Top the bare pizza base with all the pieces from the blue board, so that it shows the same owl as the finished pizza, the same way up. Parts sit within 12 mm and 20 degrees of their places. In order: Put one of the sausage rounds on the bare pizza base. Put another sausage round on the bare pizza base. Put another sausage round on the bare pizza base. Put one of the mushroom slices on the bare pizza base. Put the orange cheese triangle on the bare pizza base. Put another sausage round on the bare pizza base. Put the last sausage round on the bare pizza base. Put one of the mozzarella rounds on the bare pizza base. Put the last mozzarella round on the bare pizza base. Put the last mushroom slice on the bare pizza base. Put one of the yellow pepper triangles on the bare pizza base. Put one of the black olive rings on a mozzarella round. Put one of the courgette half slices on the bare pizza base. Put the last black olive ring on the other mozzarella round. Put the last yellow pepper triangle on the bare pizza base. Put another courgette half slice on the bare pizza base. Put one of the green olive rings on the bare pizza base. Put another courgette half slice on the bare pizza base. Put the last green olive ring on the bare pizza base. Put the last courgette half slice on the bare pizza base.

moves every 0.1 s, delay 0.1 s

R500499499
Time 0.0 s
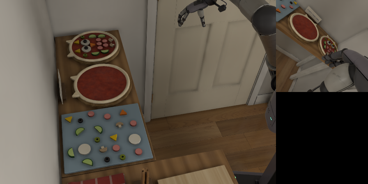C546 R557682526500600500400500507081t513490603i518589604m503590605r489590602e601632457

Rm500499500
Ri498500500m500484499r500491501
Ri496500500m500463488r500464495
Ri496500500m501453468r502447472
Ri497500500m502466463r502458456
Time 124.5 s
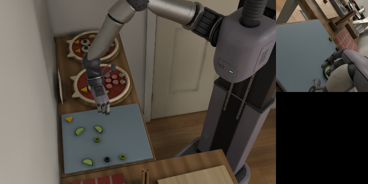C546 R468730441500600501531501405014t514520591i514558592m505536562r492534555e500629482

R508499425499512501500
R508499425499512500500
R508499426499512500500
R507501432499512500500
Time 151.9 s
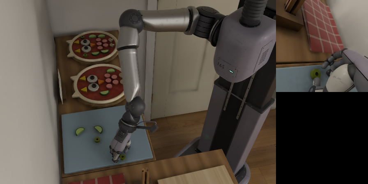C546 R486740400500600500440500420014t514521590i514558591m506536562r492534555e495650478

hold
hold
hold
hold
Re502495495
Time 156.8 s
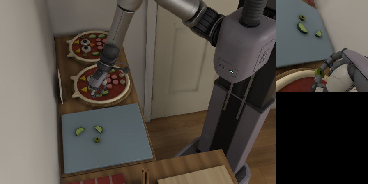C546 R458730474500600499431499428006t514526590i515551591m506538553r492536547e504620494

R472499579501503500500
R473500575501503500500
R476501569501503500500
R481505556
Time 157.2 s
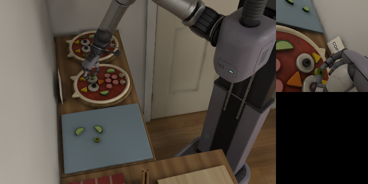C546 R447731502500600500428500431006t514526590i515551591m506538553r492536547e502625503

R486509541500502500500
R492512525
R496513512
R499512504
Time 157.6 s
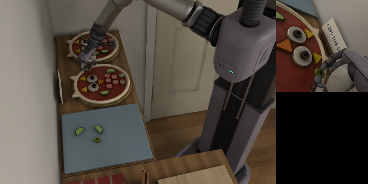C546 R444735511501600500427500431006t514526590i515551591m506538553r492536547e499632507

R500512500
R501510499
R501508499e499506507
R501505499
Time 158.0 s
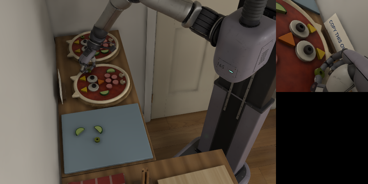C546 R444738511500600500427500431006t514526590i515551591m506538553r492536547e498635509

hold
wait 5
R500499499
hold
hold
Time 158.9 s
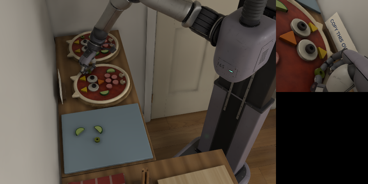C546 R444739511500600500427500432006t514526590i515551591m506538553r492536547e498635510

hold
Rt501504499i500496499
Rt500501500i500499500
Rt500499500i500501500
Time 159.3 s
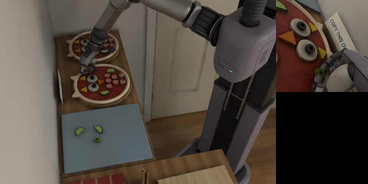C546 R444739511500600500427500432006t514526590i515551592m506538553r492536547e498635510

Rt500498500i500502500
Rt500497500i500503500
Rt500495501i500504499
Rt499496500
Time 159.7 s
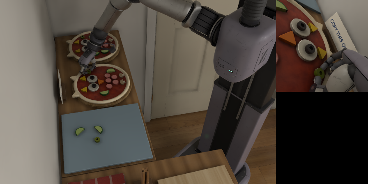C546 R444739511500600500427500432013t514521591i515555591m506538553r492536547e498635510

Rt500499500i499503500m500499504r500499503
R501499499t500500499m500500505r500498505
R501497499m500500505r500498505
R501494499m500500505r500499505
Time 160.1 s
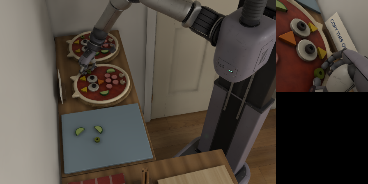C546 R444738511500600500427500432014t514521590i514558591m506538558r492534552e498635509

R501490500
R502486498m500499503
R504482490m500499502r500500501
R506480478
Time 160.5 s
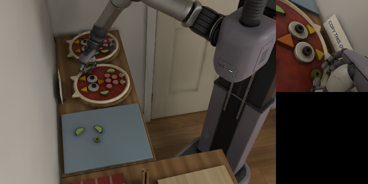C546 R444735510500600500427500431014t514521590i514558591m506537562r492534555e499632508

R510483460
R513488445
R516493433e508481480
R517497428
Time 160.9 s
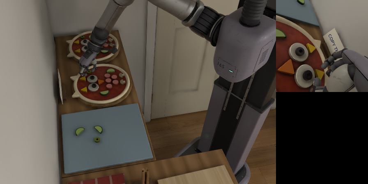C546 R447730494500600500427500432014t514521590i514558591m506536562r492534555e502625501

R518498425500500500500
R519499425
R519499425
R519500425500500500500
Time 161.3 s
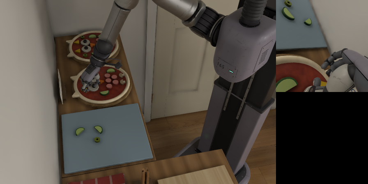C546 R454730466500600500427500432014t514521590i514558591m506536562r492534555e504621491

R519500425
R519500426
R517501431
R515502439
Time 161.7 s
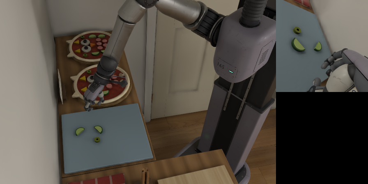C546 R459730445500600500427500432014t514521590i514558591m506536562r492534555e508621472

R512507454
R509510468
R505509483
hold
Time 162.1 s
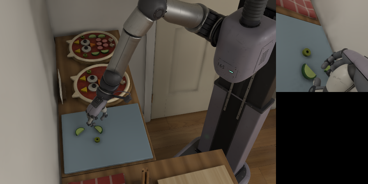C546 R463733432500600500427500432014t514521590i514558591m506536562r492534555e511624461

R501501498
hold
hold
R501505500
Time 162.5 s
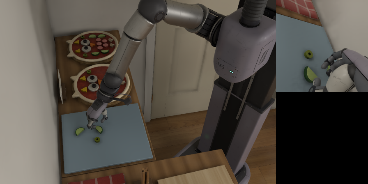C546 R462734431500600500427500432014t514521590i514558591m506536562r492534555e511625461

R501512500500499500500
R501517500
R501517500500498500500
R501513500
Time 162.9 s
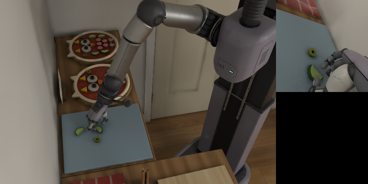C546 R462739431500600500428500431014t514521590i514558591m506536562r492534555e510629459

R501509500
hold
hold
hold
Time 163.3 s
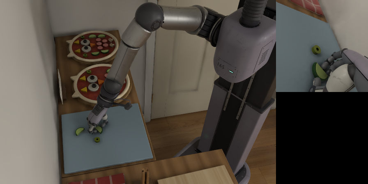C546 R462741431500600500428500430014t514521590i514558591m506536562r492534555e509631459

hold
Re496499507
Re489498519
Re485498528
R501499500e484500531
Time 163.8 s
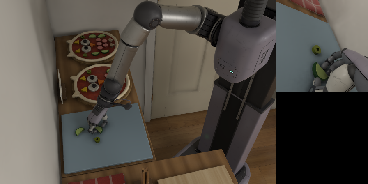C546 R462741431500600500428500430014t514521590i514558591m506536562r492534555e506631463

Re485502530
Re487503528
Re488504526
Re489506525
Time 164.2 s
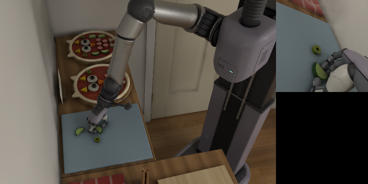C546 R462741431500600500428500431014t514521590i514558591m506536562r492534555e502631473

Ri500499500e490506524
Rt501505500i501495500e493505519
hold
Ri500495500
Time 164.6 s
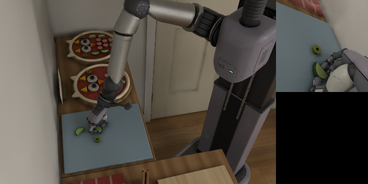C546 R462741431500600500428500430009t514523590i515554592m506536562r492534555e499633479

Rt500499500i500499500
Rt500501499i501497498m500500499r500500499
Rt500504498i501495497m500500497r500500497
R501498501
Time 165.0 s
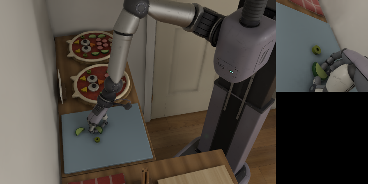C546 R462741431500600500428500430009t514523590i515553591m506536561r492534554e499633479

R501496500t500506498i500495498m500500497
R501492500m500500497r500500498
R501489500r500500498
R502485503500504500500i501494498m500500497r500500498
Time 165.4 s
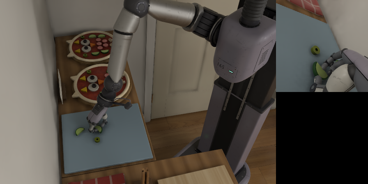C546 R462739431500600500428500430008t514525590i515553591m506536557r492534551e500631480

R504482508500511500500
R507479516500521500500m500500498r500500498
R509479526501532500500
R510482534501541500500m500501498r500501498e529471470
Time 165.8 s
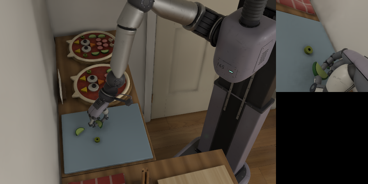C546 R464733437500600500413500451008t514525590i515553591m506537554r492534549e505623476

R510487538501547501500
R511493540500549501500
R512497541501550501500
R512499541501550500500r500501499
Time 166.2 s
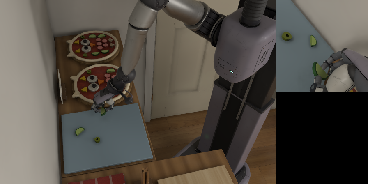C546 R467730449500600500400500498008t514525590i515553591m506537553r492535548e515617464

R512499541501550500500e533507453
R511499540500550501500e517505475
R511499539500550501500e498502501
R512500540500550500500
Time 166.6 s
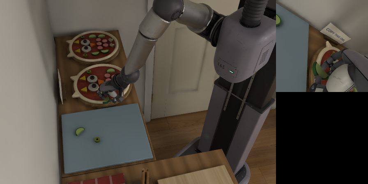C546 R471730464499600500420499559008t514525590i515553591m506537553r492535547e522618454

R513501541500550499500
R513502539500547499500
R512502535500543499500
R510505527500534499500
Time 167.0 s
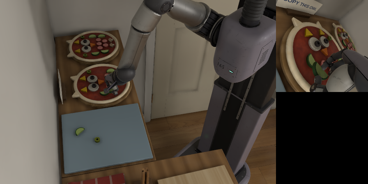C546 R474730476499600500457500590008t514525590i515553591m506537553r492535547e514618465

R507509519501525499500
R505513512501515500500
R503514506
R502513501
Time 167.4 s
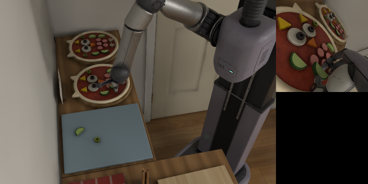C546 R476734481500600500478500598008t514525590i515553591m506537553r492535547e509622468

R501512500e496511493
R501510499500500500500e497509493
R500508500
hold
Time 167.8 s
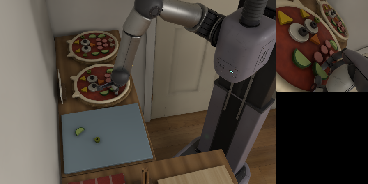C546 R476738481500600500479500598008t514525590i515553592m506537553r492535547e508625466

R501502500
hold
hold
Rr500501500
Rt500502499i500497499
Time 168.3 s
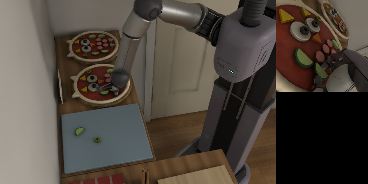C546 R476739482500600500479500598008t514525590i515553592m506537553r492536547e508626465

Rt500499500i500501500r500499500
Rt500498500i500502500r500499500
Rt500497501i500503500
Rt500497500
hold
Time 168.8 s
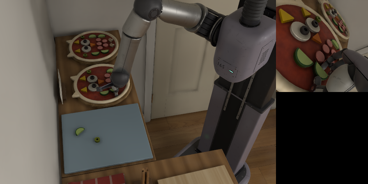C546 R475739482500600500479500598012t514522590i515556592m506537553r492535547e508626466

hold
hold
R501497499
R501495499
R501491499i500501500m500500501r500500501
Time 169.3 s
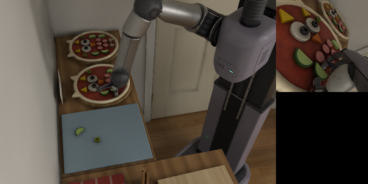C546 R475738481500600500479500598014t514521590i515557592m506537553r492535547e508625466

R502488500m500499505r500499504
R500484493500498500500m500499506r500499506
R497481482500496500500m500499506r500499505
R492482463500491500500m500500504r500500504
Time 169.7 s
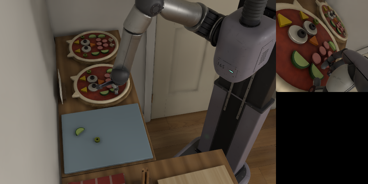C546 R475733478500600500476500597014t514521590i515558592m506536560r492534553e510622467

R488486443500486500500m500500503r500500503e509500485
R485492428500482500500e508509476
R484496418500480500500e507516472
R483498415500479500500e505522472
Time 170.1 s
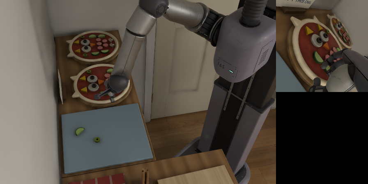C546 R470730454500600501457500590014t514521590i515558592m506536562r492534555e513623461

R482499414500479500500e504527472
R484500419499480500500
R486502426499482501500
R489505441499485501500
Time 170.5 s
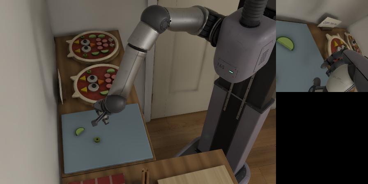C546 R465730430500600501440500580014t514521590i515558592m506536562r492534555e514633452

R492510457499489501500
R495510475
R498507488
R500502496500499500500
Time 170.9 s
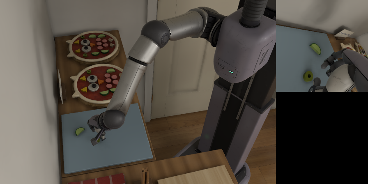C546 R462734419500600500432500574014t514521590i515558592m506536562r492534555e514641448

R501499499500499500500
hold
hold
hold
hold
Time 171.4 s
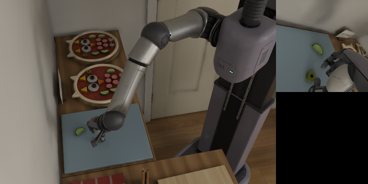C546 R462734419500600500432500573014t514521590i515558592m506536562r492534555e514641448

R501499501
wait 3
R501505501
R501512501
R501517501
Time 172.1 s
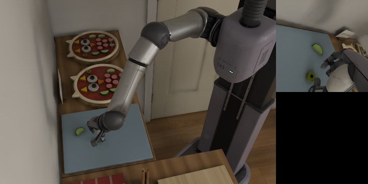C546 R462736419500600500432500573014t514521590i515558592m506536562r492534555e513642447

R501517500
R501513500
R501509500
R501504500
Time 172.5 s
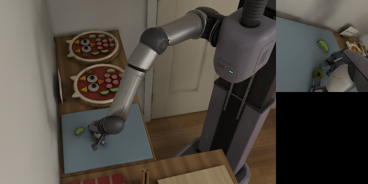C546 R462741419500600500432500573014t514521590i515558592m506536562r492534555e513646447

hold
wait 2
Rt500505501i500495500
hold
R501500500t500504500i500495500
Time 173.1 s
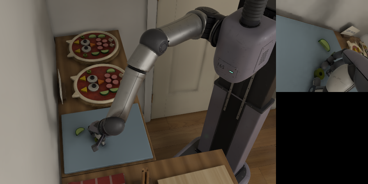C546 R462741419500600500432500573010t514523591i514555592m506536562r492534555e513647447

Rt500500499i500499500
Ri500497498
Rt500503498i501495497m500500498r500500498
R501498500m500500497
